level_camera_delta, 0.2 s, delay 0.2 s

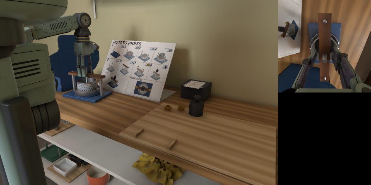R -268 231 981, 0 100 -1, -43 0 -90, 48. Base. Camera 356, 0 33 94, 100 0 0

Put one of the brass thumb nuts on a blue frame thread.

R508479496501499500500 B500500500
